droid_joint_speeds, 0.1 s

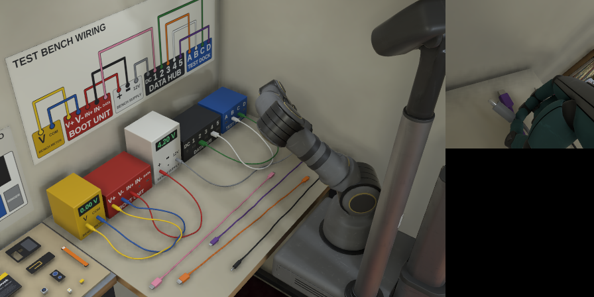R joints -36 49 -77 109 16 66 113, 353 -233 51, 15 -14 -98, -90 -43 -8, 0, tips 15 34 90, 16 44 91, 5 38 53. Torso joints 501. Base. Camera -228 942 995, 48 -64 -61, -79 -61 2

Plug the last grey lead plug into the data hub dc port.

[-1.70, -0.28, -0.99, 0.50, -0.25, 0.17, -0.12, 1.00, 0.000, 0.000, 0.000, 0.000, 0.000, 0.000, 0.000, 0.000, 0.000, 0.000, 0.000, 0.000, 0.00]
